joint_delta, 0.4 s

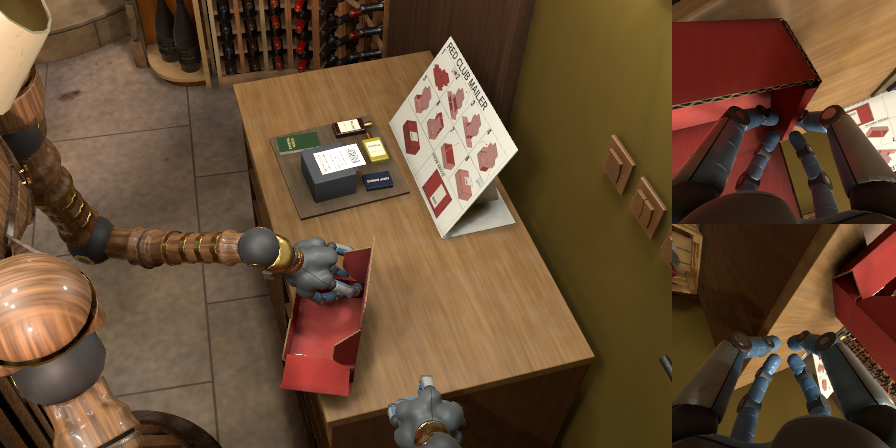R joints 78 61 -105 100 94 -50 -52, 658 -272 886, 28 65 -71, 31 64 71, 22, tips 0 -21 179, 21 0 179, 0 21 179, -21 0 179. L joints 76 15 -111 118 -11 -77 -36, 645 72 861, 68 -2 -73, -19 96 -20, 28, tips 0 24 179, 24 0 179, 0 -24 179, -24 0 179. Torso joints 411. Base. Camera 224 -901 2329, 24 59 -77, 93 -38 0

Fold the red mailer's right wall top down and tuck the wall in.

R619389477509538546279501t500500500i501500500m500500500r500500500 L499499502500500500499501t500500500i500501500m500500500r500500500 B500500500
